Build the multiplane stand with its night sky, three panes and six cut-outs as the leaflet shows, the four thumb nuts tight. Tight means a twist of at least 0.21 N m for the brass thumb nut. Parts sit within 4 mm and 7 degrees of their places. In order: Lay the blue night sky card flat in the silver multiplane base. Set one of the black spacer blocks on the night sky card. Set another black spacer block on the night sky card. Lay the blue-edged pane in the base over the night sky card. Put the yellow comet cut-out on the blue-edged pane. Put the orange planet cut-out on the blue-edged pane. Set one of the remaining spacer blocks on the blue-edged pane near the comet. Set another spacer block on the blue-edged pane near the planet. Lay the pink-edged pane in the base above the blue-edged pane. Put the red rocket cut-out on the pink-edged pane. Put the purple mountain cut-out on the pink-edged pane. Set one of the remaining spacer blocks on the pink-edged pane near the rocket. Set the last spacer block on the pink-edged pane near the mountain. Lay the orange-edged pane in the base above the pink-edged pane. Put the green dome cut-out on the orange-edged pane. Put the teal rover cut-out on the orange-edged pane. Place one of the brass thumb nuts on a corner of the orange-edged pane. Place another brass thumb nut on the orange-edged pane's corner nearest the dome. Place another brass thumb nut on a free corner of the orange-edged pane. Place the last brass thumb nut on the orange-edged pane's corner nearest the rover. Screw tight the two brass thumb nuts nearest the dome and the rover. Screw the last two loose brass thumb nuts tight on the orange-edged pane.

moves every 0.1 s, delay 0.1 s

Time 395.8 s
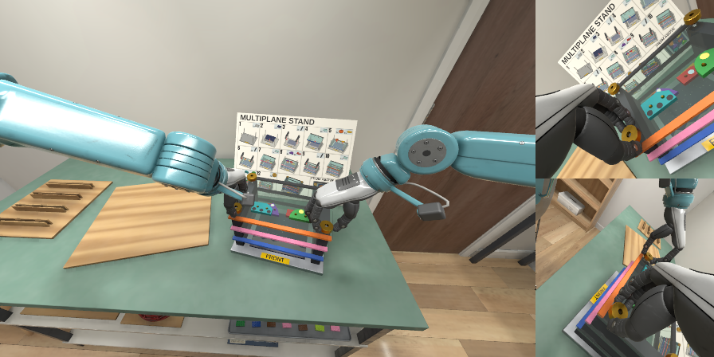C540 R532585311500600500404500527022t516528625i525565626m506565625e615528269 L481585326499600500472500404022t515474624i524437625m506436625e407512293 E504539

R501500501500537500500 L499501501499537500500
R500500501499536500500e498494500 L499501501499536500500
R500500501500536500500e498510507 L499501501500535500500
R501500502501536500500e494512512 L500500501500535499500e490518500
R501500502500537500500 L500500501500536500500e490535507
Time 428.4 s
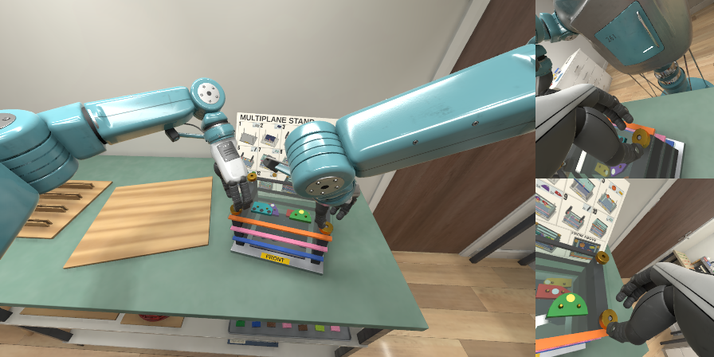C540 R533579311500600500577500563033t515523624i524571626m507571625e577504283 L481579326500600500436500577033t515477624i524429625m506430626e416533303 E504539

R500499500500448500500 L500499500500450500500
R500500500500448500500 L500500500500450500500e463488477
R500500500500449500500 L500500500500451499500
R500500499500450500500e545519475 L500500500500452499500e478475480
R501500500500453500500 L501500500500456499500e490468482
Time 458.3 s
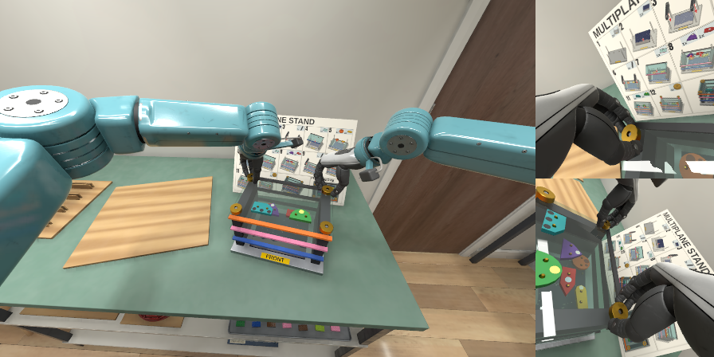C540 R541585341500600500448500585023t516528624i524566626m507566625e610532275 L489585355500600500536500407022t516473624i524436625m506436625e430527305 E504539

R501500501500550500500 L500500500499549500500
R501500501500552500500 L500500500499551500500t498489497
R501500501500551500500e463491523 L500500501500550499500
R501500500500547499500e463489520 L500500501500547499500
R501500500500544499500 L500500501500544499500
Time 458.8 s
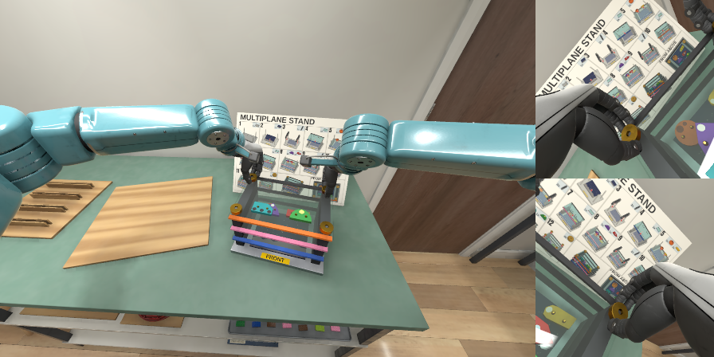C540 R541585341499600500535501594023t516527624i524565625m506565625e598530284 L489585355499600500449499414022t515473624i524436626m506435625e412532301 E504539

R502500500500543500500e462496516 L500500501500543500500
R501501500500543500500e461488512 L500500501500543500500
R501501500500544499500e458483509 L500500501500544500500
R502500500500548499500e458488507 L500500501499547500500
R502500500500546500500e462495506 L500500501499546500500
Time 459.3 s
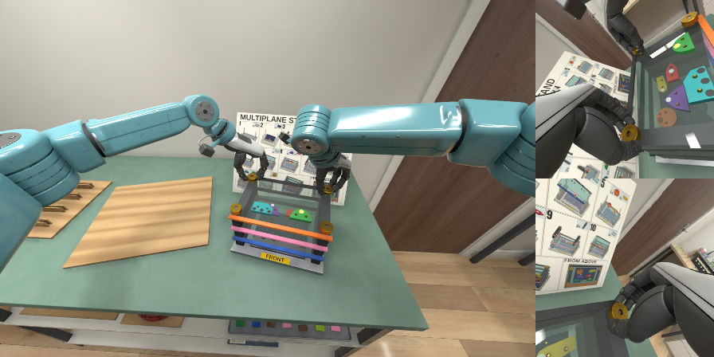C540 R541585341500600500592500538023t516527624i524565625m506565625e577524292 L489585355499600501402500478022t515473624i524436626m506435625e415540303 E504539

R501500499500537500500e471498503 L500500501500538500500
R501500499500524500500e482499501 L501500501500525500500
R501500499500511500500 L501500500500511500500
hold
hold
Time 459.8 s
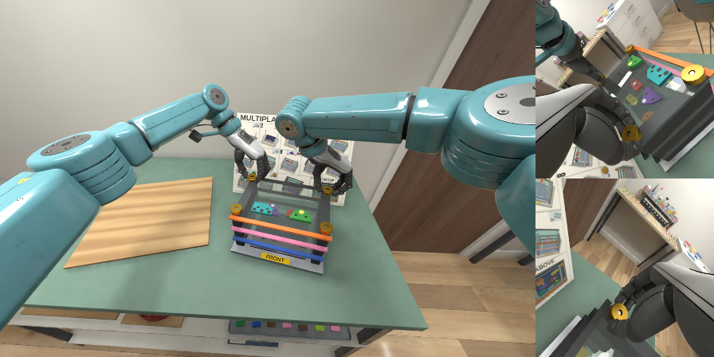C540 R541585341500600501598500482023t515527624i524564625m506565625e564523294 L489586355501600500406501535022t516473624i524436626m506436625e432542306 E504539

Rt500510498i500497499m500498499 Lt499491498m500504499
Rt500504500i500499500m500499500 Lt499497500i500502500m500501500
Rt500499500i500501500m500501500 Lt500501500i500499500m500499500
Rm500501500 Lt500501500m500499500
R501501500t500499500i500502500m500502500 L500500501t500501500i500498500m500498500
Rt500499500i500503500m500503500 Lt500502500i500497500m500498500
Lm500498500
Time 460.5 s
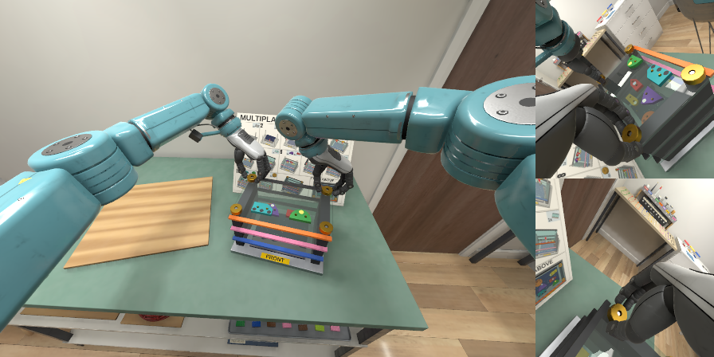C540 R541585341500600500598500482028t515524625i524566625m506567625e564523294 L489586356500600500406500535027t516475624i524433626m506434625e433542306 E504539

Rt500499499 Lt500501500
Lt500499500i500498500m500498500
R500500500500497500500 L500500499500498500500m500498500
R500500500500493500500 L500500499500494500500t499500500
R500500500500484500500 L500500500500484500500
R499500500500473500500 L500500501500472500500
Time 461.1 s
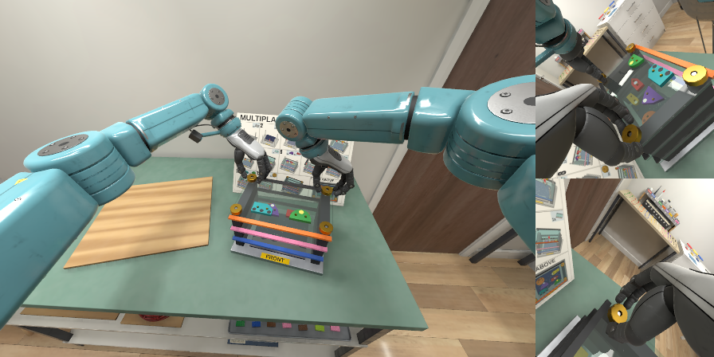C540 R541586341500600500599500487031t515522624i524568625m507569625e565523294 L489585355500600500405500531030t516476624i524430626m506431625e431542306 E504539

R500499500500462500500 L499500500500462500500
R500499500500455500500t500501500i500502500 L499500500500455500500
R500500500500454500500m500501500e532485487 L500499500500454499500
R500500500500456500500 L501500499500456499500
R500500500499458501500 L501500499500457499500
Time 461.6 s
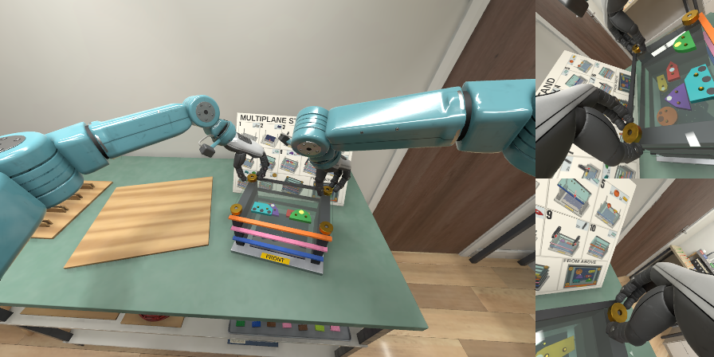C540 R541586341501600501584499554031t515523624i524569625m507569625e578517289 L489586356499600501407499462031t515476624i524430626m506430625e412540302 E504539

R500501500499457501500e536498484 L501500500500456499500
R500500500500456500500 L501500500500455499500
R500499500500454500500 L500500500500453499500
R500500500500450500500e537510480 L500499501500448500500
R501501500500450501500 L500499501500448500500
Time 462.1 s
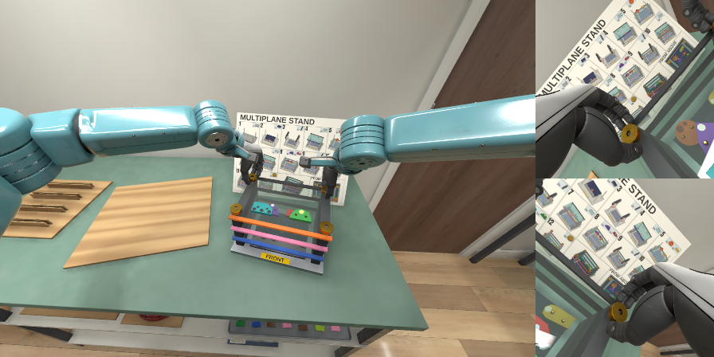C540 R541585341500600500517500598032t515523624i524570625m507570625e598517280 L489585355500600500465500406031t515476624i524430626m506430625e414532302 E504539

R501500500500454501500 L501499501500454500500
R500500501500459500500 L500499500500459500500
R500500501500461500500 L500501500500461500500e538499505
R500500501500462500500e506523502 L500501500500462500500
R500500501500463500500e503534506 L500500500500462500500
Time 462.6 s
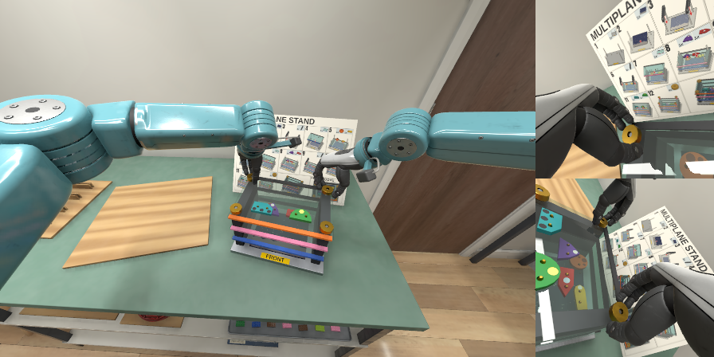C540 R541585341500600500439500579032t515523624i524570625m507570625e609523274 L489585356500600500546500411031t515476624i524430626m506430625e433530305 E504539

R501501500500459500500e495543513 L500501500500459500500
R501501500500453500500 L500500500500454501500e547507496
R500501500500455500500 L500500499500456501500
R499499500501464500500 L500499500500465500500
R499500499501476500500 L499500500500478500500
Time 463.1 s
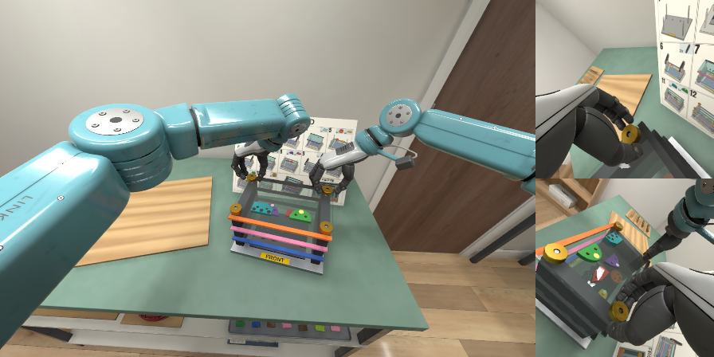C540 R541585341500600500401500513032t515523624i524570625m507570625e603540281 L489585355500600500595500470031t515477624i524430626m506430625e455533304 E504539

R500500499500489500500 L500501500500490500500
R500500500 L500500500
hold
hold
hold
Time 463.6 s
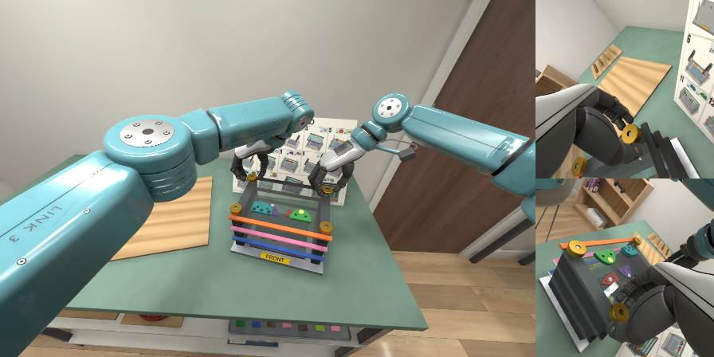C540 R541585341499600500400499492032t515523624i524570625m507570625e599541285 L489585355500600499600500491031t515477624i524430626m506430625e462535303 E504539

Rt500502501i500497500m500498501 Lt500497500i500504500m500503500
Rt500504501i500495500m500496501 Lt500495500i500506500m500505500
Rt500504500i500495500m500495500 Li500507500m500505500
Rt500506500i500494500m500494500 Lt500501500i500507500m500505500
Rt500502499i500499499m500498499 Lt501497499i499503499m500501499
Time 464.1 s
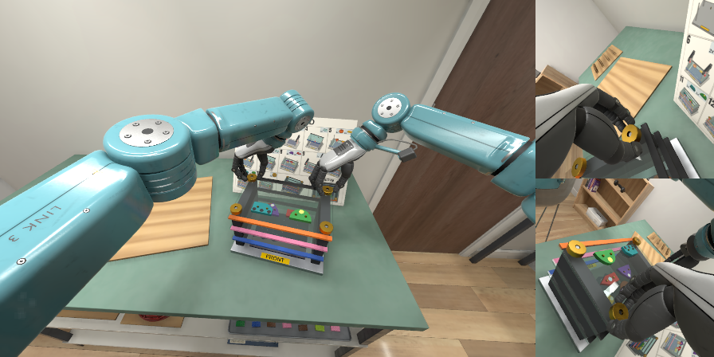C540 R541585341499600500400499492025t516526625i524566626m507567626e599541285 L489585355500600500600500490025t515475625i524435626m506434626e462535303 E504539

Rt500506498i499497499m500497498 Lt501492498i499504498m500502498
Rt500511497i499496498m500495497 Lt501486497i499505498m500504498
Rt501513497i499494499m499494498 L501500500
Li499506498
Li499507498
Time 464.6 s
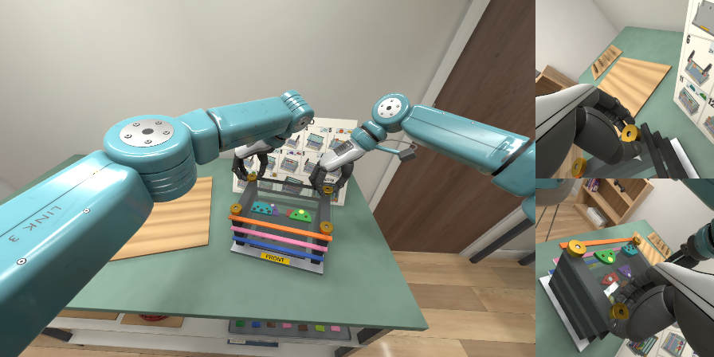C540 R541585341500600500400500492023t515528624i524565625m506566625e599541285 L489585355500600500600500490023t515473624i524435626m507435625e462535303 E504539

R500500501500501500500i499494498 L500500500500501500500m500505498
R500500501500508500500 L500500500500508500500
R500500501500518499500 L500500501500518500500
R500500501500533499500 L500499501500533500500e464485506
R501500501500544500500 L500500501500544500500
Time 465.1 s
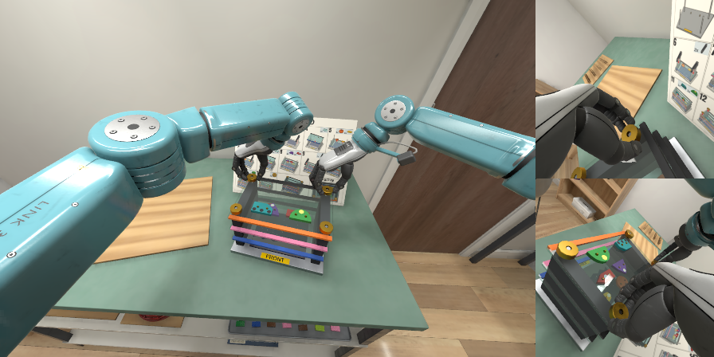C540 R541585341501600499401501511023t516528624i524565625m506566625e602541283 L489585356500600500596500471023t515473624i524436626m507435625e458534304 E504539

R501500500501546501500 L500500500500545500500e455483502
R501500501501543500500 L500500500500543500500
R501500501500542500500e505477492 L500500500500541500500
R501500501500541500500e499483498 L500500501499541499500
R501500501500542500500t499511498e495496504 L500500501499541499500
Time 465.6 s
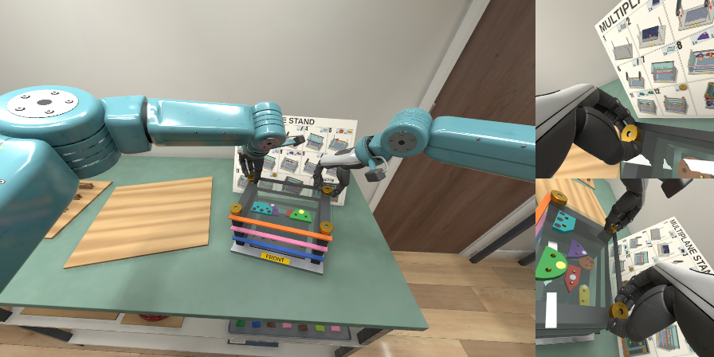C540 R541585341500600500440500580023t516528624i524566625m506566625e611532275 L489585356499600500545500411023t515474624i524436626m507435625e435527305 E504539

R501500501500546500500 L500500501500544500500
R501500501500549500500 L500500501500549500500
R501500501501551500500 L500501500500551500500
R501500501501551500500e465492522 L500501500500550499500
R502500501500548500500e463490520 L500500501499547499500
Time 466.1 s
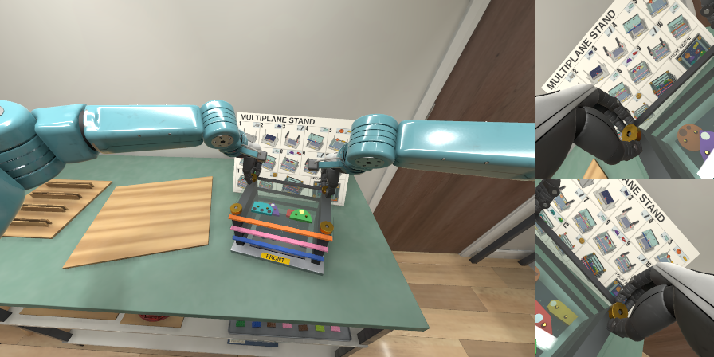C540 R541585341500600500523500597023t516527625i524565625m506565625e602529281 L489585355499600500460500409023t515473624i524436626m507435625e415530302 E504539

R502500500500545500500e462492518 L500500501499544500500
R502500500500544500500 L500501501500543500500
R502500500500543499500e463495513 L500500501500542500500
R501501499499544499500e460486509 L500500501500544500500
R502501500499547500500e458486507 L500501500500547500500
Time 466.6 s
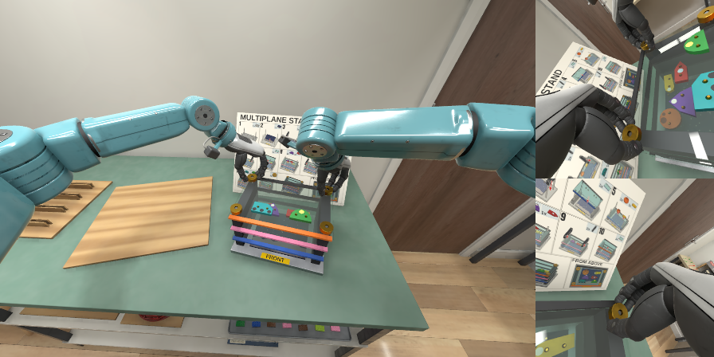C540 R541585341500600500587500549023t516527625i524564625m506565625e583526291 L489585356499600500406500467023t516473624i524435626m507435625e412538302 E504539

R502500500500547500500t499513496i499495499m501496498 L500501500500547500500
R501500499500539500500e470502505 L501500500499539500500
R501500499499528500500 L501500500499528500500
R501500499499514500500 L501500499500515501500
hold
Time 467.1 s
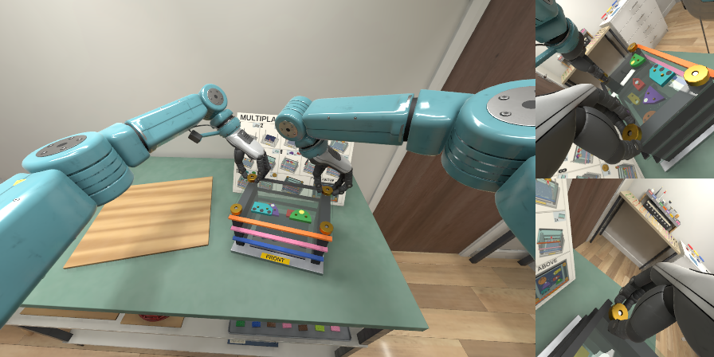C540 R541585341501600500599499483023t514526625i524564625m507565625e565524294 L489585356501600500406501533023t517473624i525435626m507436625e431543306 E504539

R501500499500501501500 Lt498489497
Rt502513497
hold
Rt501509498i499497499m500497499 L500500500t499493499i499505499m500502500
Rt500502500i500499500m500499500 Lt500498500i500501500m500501500
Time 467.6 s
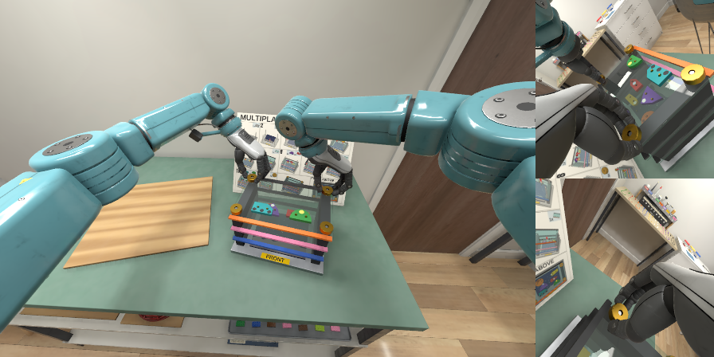C540 R541585341500600501598500482023t514526625i524564625m507565625e564525294 L489585355500600500406500535023t516473624i524435626m507435625e433542306 E504539

Rt499499500i500501500m500501500 Lt500501500i500499500m500499500
Rt499499500i500502500m500502500 Lt500501500i500499500m500499500
Rt500499500i500503500m500503500 Lt500502500i500498500m500498500
Rt500499499i500503500m500503500 Lt500502500i500497500m500497500
Rt500498499i500503500m500503500
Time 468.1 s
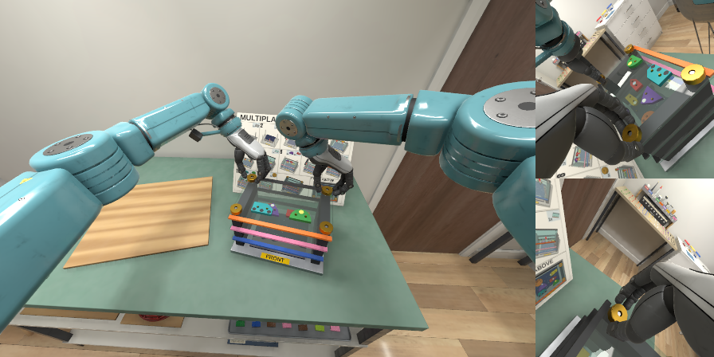C540 R541585341500600500598500482029t514523625i524567625m507567625e565525294 L489585356500600500406500535028t516476625i525433626m507433625e433542306 E504539

Li500497500
Lt499500500m500499500
Rt500501500i500501500 Li499499500m500499500
R500500500500499500500t501502500 L500500500500499500500i499500499
R500500500500496500500 L500500500500497500500
R500500500500491500500 L500500500500491500500
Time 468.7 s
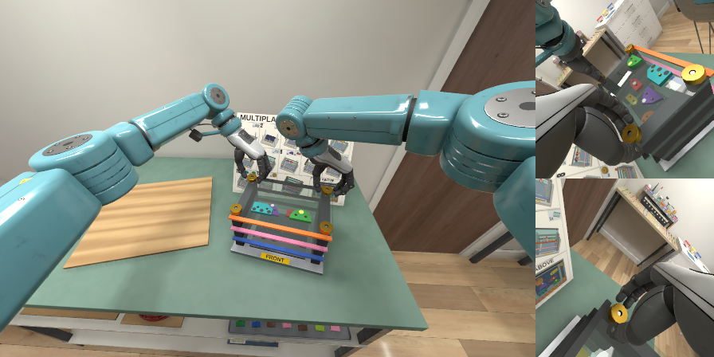C540 R541585341500600500599500483032t514523624i524569625m507570625e565525294 L489585356500600500406500534032t515477625i524430625m507431625e433542306 E504539

R500500500500480500500e510490497 L500500500500480500500
R500500500500469500500 L499500500500469500500
R500499500500460500500 L499500500500460500500
R500500500500455500500 L500500500500455499500
R500500500500455500500 L501499500500454499500
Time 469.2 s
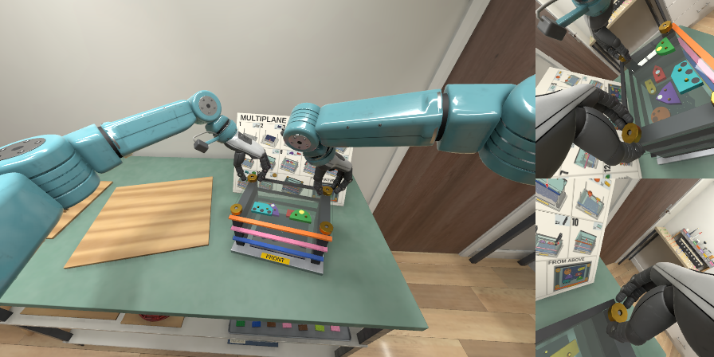C540 R541586341500600500594500535031t515523624i524570625m507570625e573520292 L489586356499600500402499482032t515477625i524430625m507430625e418542304 E504539

R500500500500457500500e532489486 L501499499500456499500
R500499500500457501500m499500500 L501500499500457499500
R500500500500457501500 L500500500500456499500
R501501500500456500500 L501500500500455500500
R501501500500452500500e538508480 L501500501500451500500
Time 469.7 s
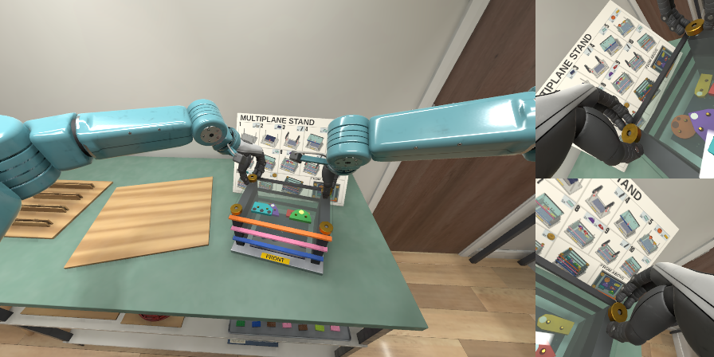C540 R541586341500600500538500593031t515523624i524570625m506570625e591517284 L489586356500600500446500416032t515477625i524430625m507430625e410534301 E504539

R500500500500448500500 L500499501500447500500
R500499500500452500500e526507483 L500499501500450500500
R501499501499458501500 L500499501501457500500
R500500501499461501500 L500500500501461500500
R500501501500462500500 L500501500500462500500e536501505
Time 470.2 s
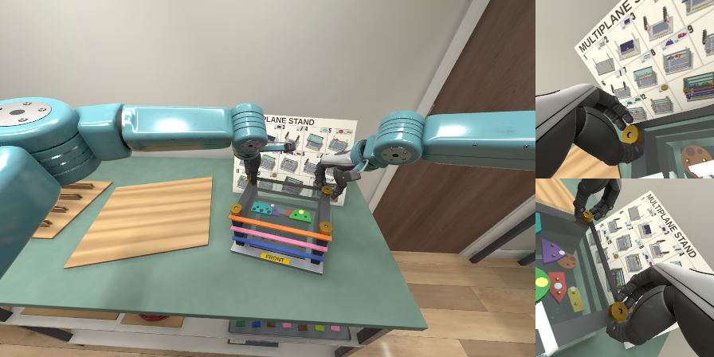C540 R541586341500600499454501589031t515523624i524570625m506570625e607521275 L489586356500600500529500404032t515477625i524430625m507430625e426530305 E504539

R500500501501463500500 L500500500499462500500
R500500500501462500500e502535507 L500500500500462500500
R500500500500457500500e494545513 L500500499500458500500
R501501500500453500500 L500500500500454500500
R500501500500457500500 L501500500500458501500
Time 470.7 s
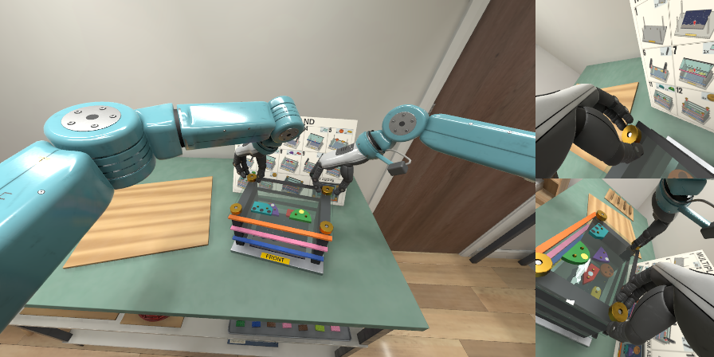C540 R541585341500600500406500534031t515523624i524570625m506570625e608536277 L489585356501600500587499451032t515477625i524430625m507430625e446532306 E504539

R499500500500466500500 L500501499500467501500
R499500499500479500500 L499501499500480500500
L499500501
R500500500501498499500
hold
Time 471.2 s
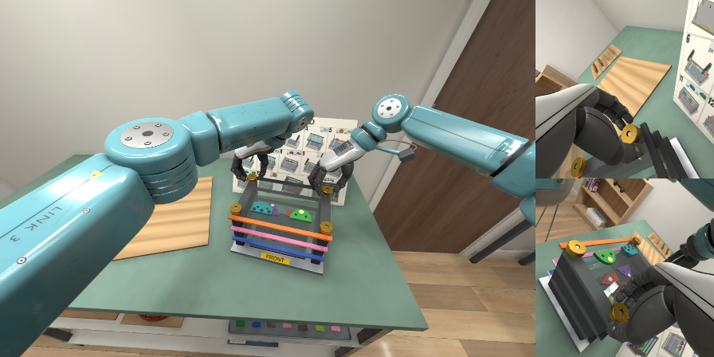C540 R541585341499600500400499492031t515523624i524570625m506570625e599542285 L489585355500600500600500490032t515477625i524430625m507430625e462536303 E504539

R500500500500500500500i500499500m500499500 Lt500498500m500501500
Rt500504500i500495500m500495500 Lt500494500i500504500m500505500
hold
Rt500504500i500495500m500495500 Lt500498500i500504500m500505500
Rt500499500i500495500m501500500 Lt500500499i500504501m499500500
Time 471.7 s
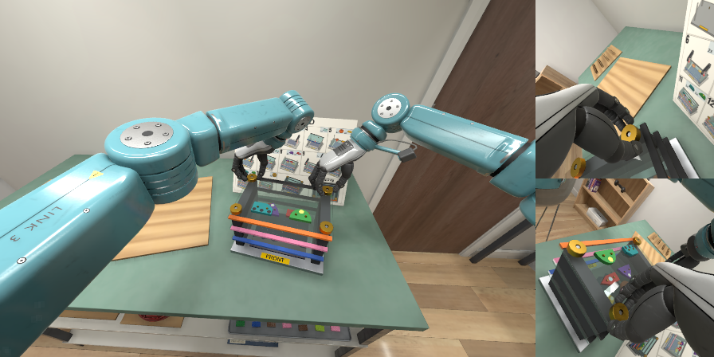C540 R541585341500600500400499492025t515526624i524566625m506567626e599542285 L489585356500600500599500490026t515474625i524433625m507433626e462536303 E504539

R501500501t500503500i499498500m500498499 L500500500i500504500
Rt501508498i499497499m500496498 Li500505500
R501500500t501512497i499495498m500494497 Lt500496499i500502499m500503499
Rt501510498m500494498 Lt500492499i499503499m500504499
Rt500505499i499496499m500496499 Lt501488498i499505498m500506498
Lt500491499i499504499m500504499
Lt500492498
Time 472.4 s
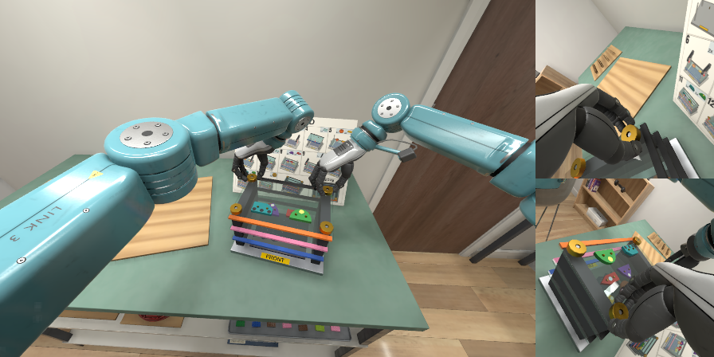C540 R541585341500600500400500492023t515527624i524565626m506566625e599542285 L489585356500600500599500490023t515473624i524436625m506435625e462536303 E504539

hold
R501500500500506500500 L500500499500505500500
R501500500500515500500 L500500499500514500500e481492504
R501500501500528499500 L500499500500528500500e468483505
R501500501500542499500t501507498m500495498 L500499501500541500500
R501500501501547500500t501509498i499495498m500494498 L500500500500546500500e454483503
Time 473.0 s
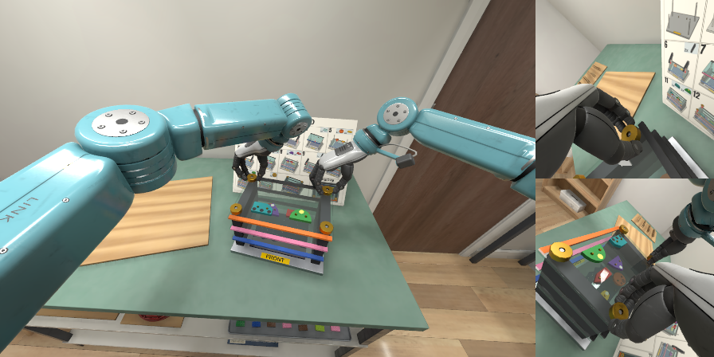C540 R541585341501600499402501522023t515528624i524565626m507566625e604541282 L489585356500600500592500461023t516473624i524436626m506435625e455533304 E504539

R501500500501545501500i499494498 L500500500500545500500t500490498i499505498m500505498
R501500500500544501500 L500500500500543500500t500489497i499506498
R501500501500543500500m499494498 L500500500499543500500t500488497
R501500501501543500500 L500500500499543500500t499488497
R501500500501546500500 L500500501500545499500m500505498
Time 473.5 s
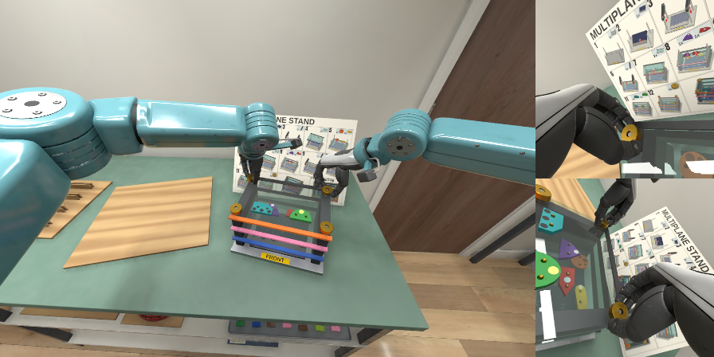C540 R541585341500600499450501587023t515528624i524565625m506566625e611533275 L489585355499600500533500406023t516473624i524436625m506435625e432528305 E504539

R501500501500550500500 L500500501500549499500
R501500501500552500500 L500500500500551500500e464509491
R501500501500551500500 L500500500500551500500
R502500500500548500500i499495499m500496499e463493521 L500500501500548499500
R501500500500545500500t500510497 L500500501500544499500
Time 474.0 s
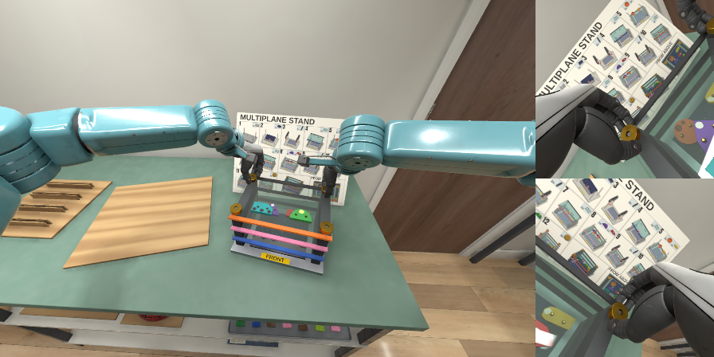C540 R541585341499600500538501592022t516527624i524564625m506565625e599529283 L489585355499600500446500416023t515472624i524436625m506434625e412532301 E504539

R501500500500543499500t500511497 L500500501500543500500
R501500500500543499500e463493513 L500500502500543500500
R501500499500544499500t500510498i499497499m500497499e460483509 L500500502500543500500
R502500499500547500500t501511498i499496499e459487508 L500500501500546500500
R502500500500547500500e461493506 L500500501500548500500
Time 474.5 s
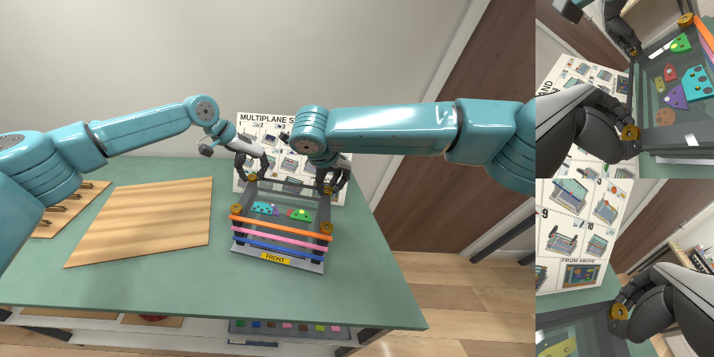C540 R541585341500600500594500535023t515527624i524564625m506565625e579525292 L489585355500600501402500481023t516473624i524435625m506435625e414540302 E504539

R501500500500539500500t501511497e468497504 L500500501499540500500
R501500499500528500500e476498503 L501500501499529500500
R501500499500515500500 L501500500500516500500
hold
hold
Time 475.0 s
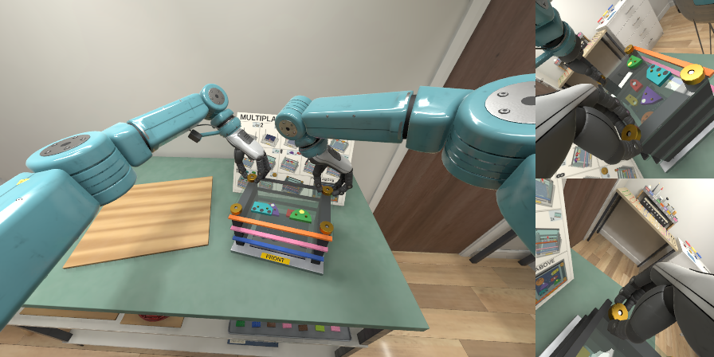C540 R541585341500600500598500482023t515527624i524564625m506564625e564523294 L489585355501600500406501535023t516473624i524436625m506435625e432542306 E504539

Lt498490497
Rt500505499i500498499m500499499 Lt499495499i500503499m500502499
Rt500499500i500501500m500501500 Lt501500500i500499500m500499500
Lt500501500
Rt500499500i500502500m500502500 Lt500501500i500498500m500498500
Rt500499500i500503500m500503500 Lt499502500i500498500m500498500
Rt500499500 Li500498500m500498500
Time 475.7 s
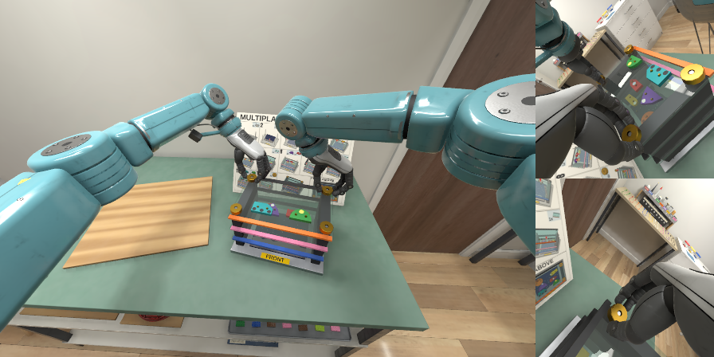C540 R541585341500600500598500482026t515524624i524565625m506566625e564523294 L489585355501600500406501535026t517475624i524434625m506434625e433542306 E504539

hold
hold
R500500500500499500500 L500500500500498500500
R500500500500496500500 L500500500500495500500t500499500i500498500m500499500
R500500500500487500500 L500500500500487500500
